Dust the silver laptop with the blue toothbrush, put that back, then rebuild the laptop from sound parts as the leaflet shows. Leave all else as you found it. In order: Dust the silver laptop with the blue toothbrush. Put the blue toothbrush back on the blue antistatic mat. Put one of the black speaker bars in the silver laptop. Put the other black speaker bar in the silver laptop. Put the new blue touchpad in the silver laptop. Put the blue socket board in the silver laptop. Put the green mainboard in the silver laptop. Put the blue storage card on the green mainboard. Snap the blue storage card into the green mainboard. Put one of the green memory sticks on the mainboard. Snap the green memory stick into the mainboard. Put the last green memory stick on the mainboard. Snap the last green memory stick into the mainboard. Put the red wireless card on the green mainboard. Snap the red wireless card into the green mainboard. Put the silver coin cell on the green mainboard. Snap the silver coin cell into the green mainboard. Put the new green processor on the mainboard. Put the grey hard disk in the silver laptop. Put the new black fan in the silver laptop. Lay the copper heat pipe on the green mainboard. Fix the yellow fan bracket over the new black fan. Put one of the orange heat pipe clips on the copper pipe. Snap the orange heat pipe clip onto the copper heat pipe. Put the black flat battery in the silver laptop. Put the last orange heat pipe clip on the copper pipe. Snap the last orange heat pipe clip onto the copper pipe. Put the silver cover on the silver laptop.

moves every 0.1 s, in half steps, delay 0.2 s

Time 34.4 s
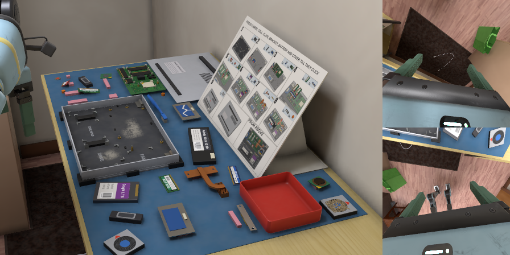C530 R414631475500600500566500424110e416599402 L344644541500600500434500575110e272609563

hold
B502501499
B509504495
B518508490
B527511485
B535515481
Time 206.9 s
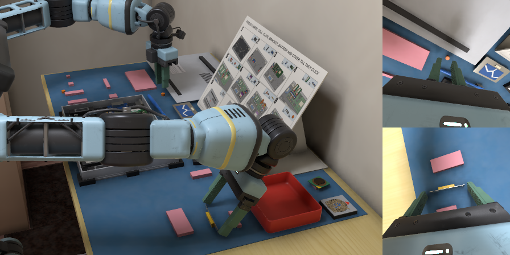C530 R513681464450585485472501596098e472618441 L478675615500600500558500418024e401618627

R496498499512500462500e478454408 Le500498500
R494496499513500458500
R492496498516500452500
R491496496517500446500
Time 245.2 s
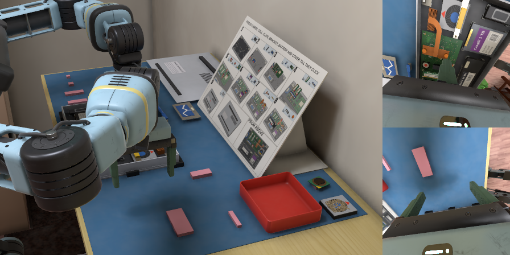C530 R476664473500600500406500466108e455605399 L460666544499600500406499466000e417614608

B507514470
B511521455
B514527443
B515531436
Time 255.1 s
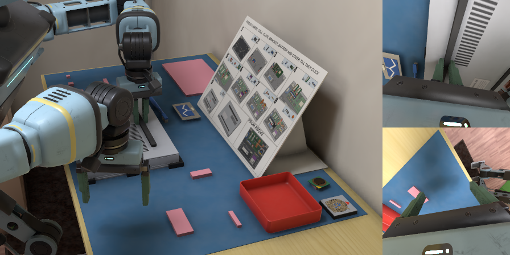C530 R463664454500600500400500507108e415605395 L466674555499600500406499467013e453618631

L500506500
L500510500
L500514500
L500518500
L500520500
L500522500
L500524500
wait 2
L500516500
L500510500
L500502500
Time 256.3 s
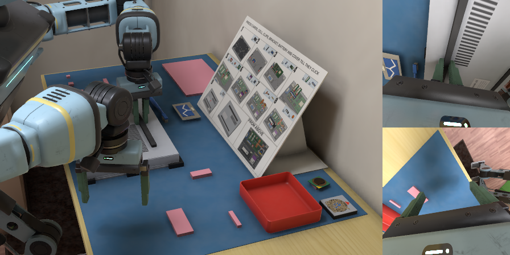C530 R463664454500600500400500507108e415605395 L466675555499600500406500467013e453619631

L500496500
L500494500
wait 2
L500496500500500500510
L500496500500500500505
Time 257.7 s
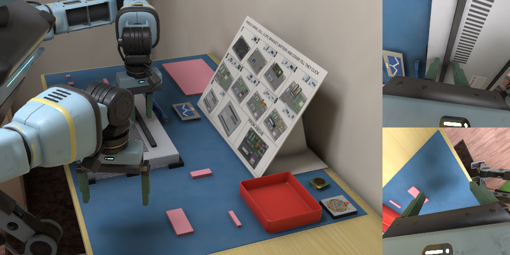C530 R463664454500600500400500507108e415605395 L466668556500600500406500467042e452614633

L465464597500500500519
L459468610
L455466617502500500520
L455466617e390500585
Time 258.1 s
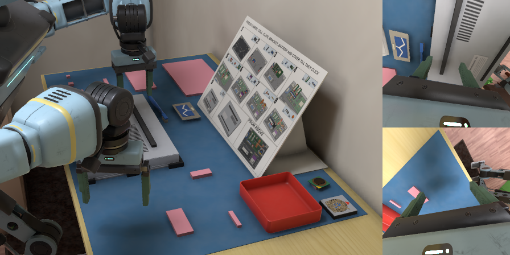C530 R463664454500600500400500507108e415605395 L460659573500600500406500467075e438612650

L458468612500500502516e384502574
L463472600
L471478580502500502505
L481484551
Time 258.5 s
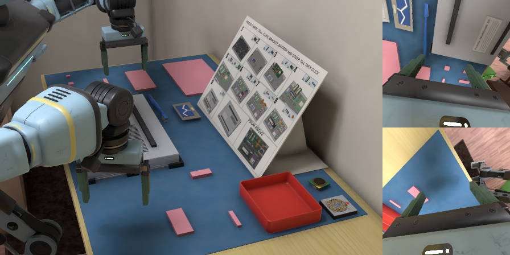C530 R463664454500600500400500507108e415605395 L452653594500600500406500467105e420612664

L490492527
hold
L500500502
hold
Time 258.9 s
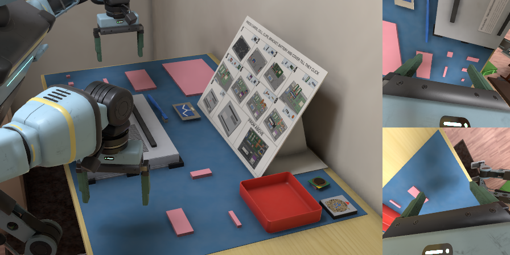C530 R463664454500600500400500507108e415605395 L447649607499600500406499467110e407614670

hold
hold
hold
hold
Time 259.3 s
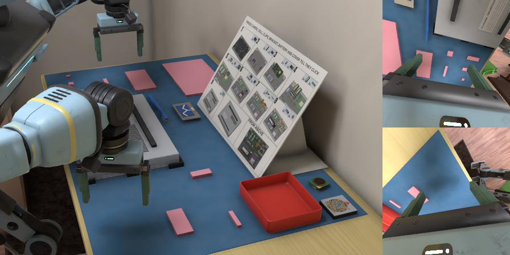C530 R463664454500600500400500507108e415605395 L447649607499600500406499467110e407614669

hold
hold
hold
hold
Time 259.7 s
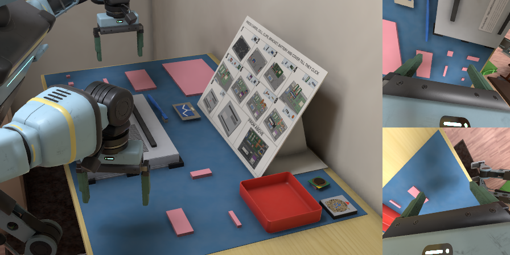C530 R463664454500600500400500507108e415605395 L447649607499600500406499467110e407614669

done
